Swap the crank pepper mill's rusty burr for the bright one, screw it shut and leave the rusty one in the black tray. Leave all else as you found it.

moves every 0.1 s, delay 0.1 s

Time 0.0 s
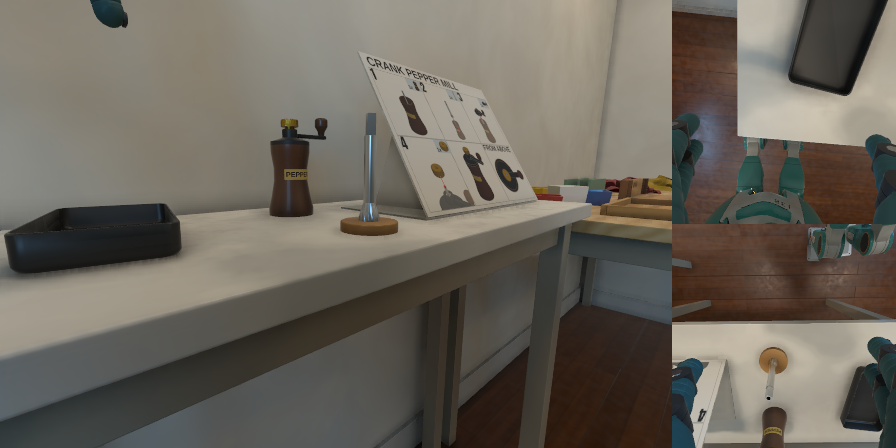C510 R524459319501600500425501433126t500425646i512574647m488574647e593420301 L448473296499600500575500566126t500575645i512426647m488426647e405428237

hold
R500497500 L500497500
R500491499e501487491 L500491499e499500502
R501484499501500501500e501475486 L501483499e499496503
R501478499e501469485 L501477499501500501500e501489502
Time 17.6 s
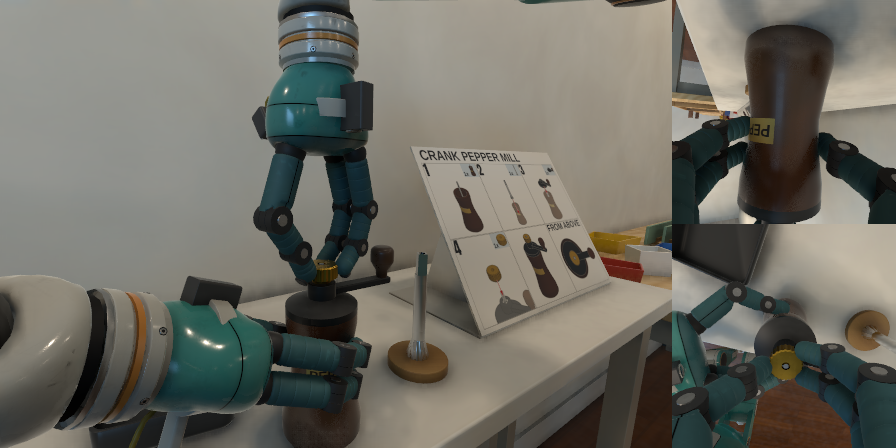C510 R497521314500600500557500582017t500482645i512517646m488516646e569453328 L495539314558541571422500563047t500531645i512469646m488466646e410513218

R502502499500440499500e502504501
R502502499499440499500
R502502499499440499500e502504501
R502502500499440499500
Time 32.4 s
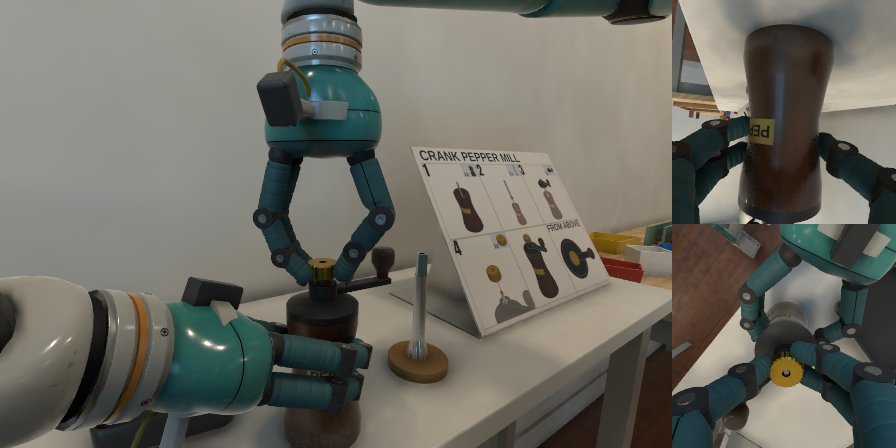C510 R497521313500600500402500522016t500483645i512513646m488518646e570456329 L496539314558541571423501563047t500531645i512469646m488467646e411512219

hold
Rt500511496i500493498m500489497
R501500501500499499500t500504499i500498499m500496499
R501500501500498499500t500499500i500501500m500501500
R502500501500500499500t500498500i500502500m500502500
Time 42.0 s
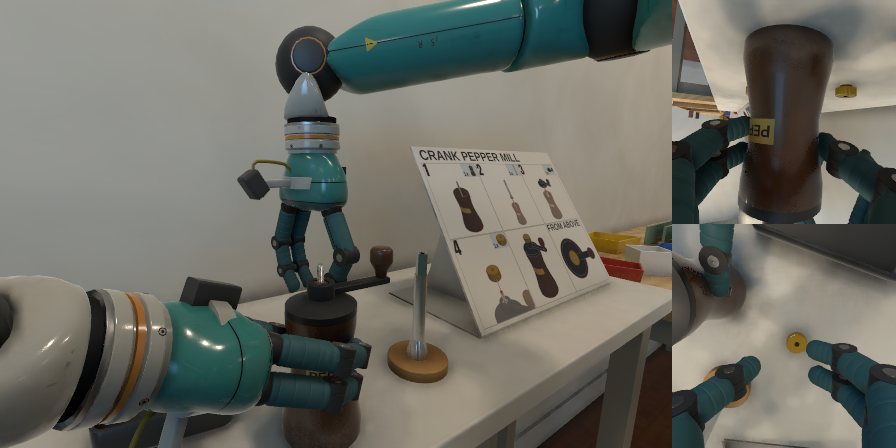C510 R494532337500600501432499573037t500473645i512526647m488527647e567464331 L495539314558541571422501563047t500531645i512469646m488467646e410512218

R505458465
R505465464
R505476464
R504490471
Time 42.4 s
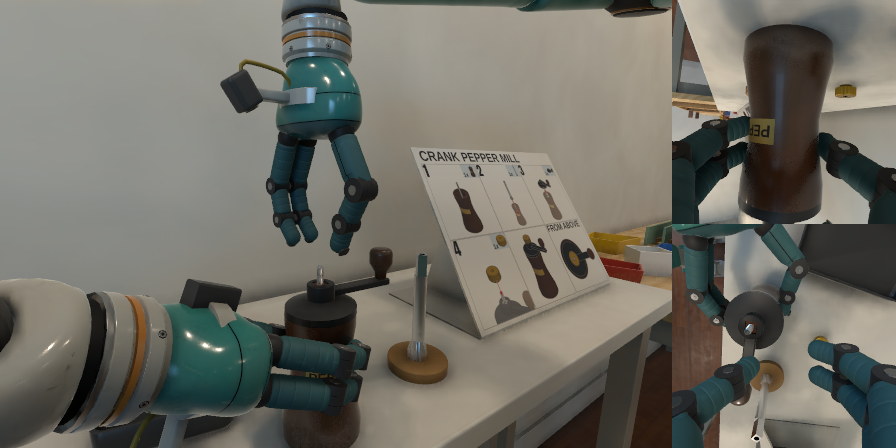C510 R496515322500600501432499573038t500472645i512527647m488527647e570455329 L495539314558541571422501563047t500531645i512469646m488467646e410512218

R503503479
R501512488
R500516495
R500511499
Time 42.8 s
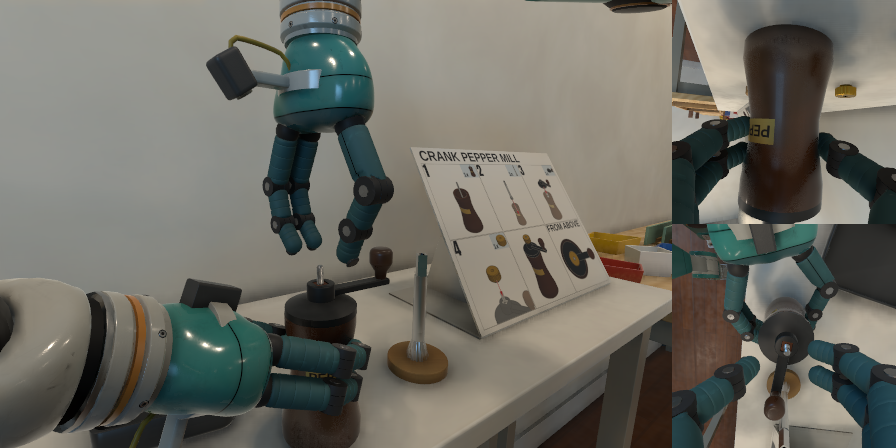C510 R497517314500600501432500573038t500472645i512527647m488527647e570454328 L495539314558541571422501563047t500531645i512469646m488467646e410512218

R500504500
hold
R500500500
R500501500t500504500i500496500m500495500
R499508500500501500500t500512500i500488500m500487500
R499515501i500488500
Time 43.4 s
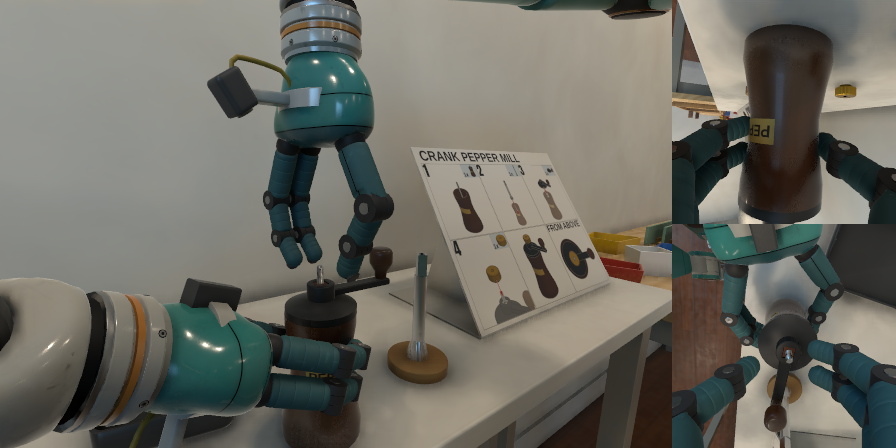C510 R498519314500600500432500573037t500473645i512526647m488527647e570455329 L495539314558541571422501563047t500531645i512469646m488467646e410512218

R499516501t500502499i500497499m500497499
R500512500t500508498i500493498m500493498
R500507500t500503499i500498499m500497499
Rt500509498i500493498m500492498
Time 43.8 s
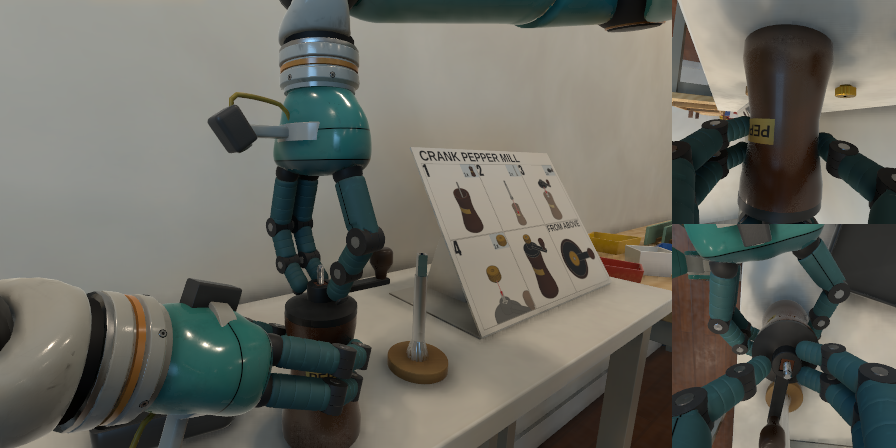C510 R497525314500600500432500574018t500482645i512517646m488517646e569458329 L495539314558541571422501563047t500531645i512469646m488467646e411512218

Rt500514495i500489497m500488496
Rt500516493i500487495m500486495
Ri500488496
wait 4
R500499500
R500488500e501491498
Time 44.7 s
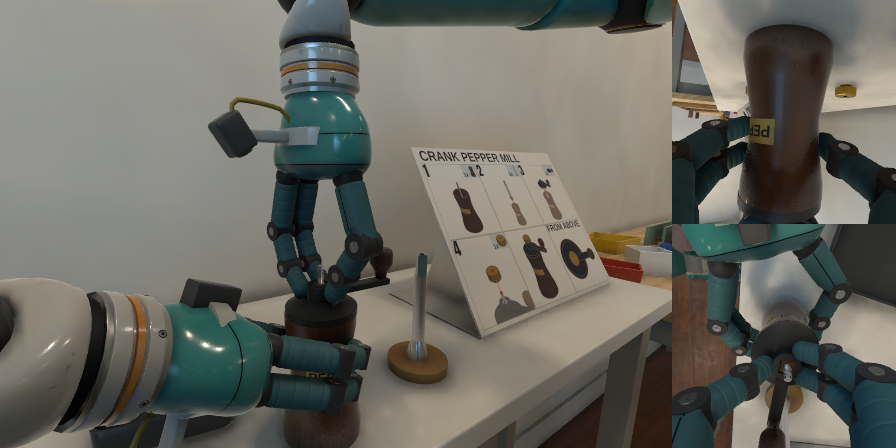C510 R497525314500600501432500574014t500484645i512515646m488515646e569458330 L495539314558541571422501563047t500531645i512469646m488467646e410512218

R500475500 Lt500470490
R500468499
R500469500
R500476502
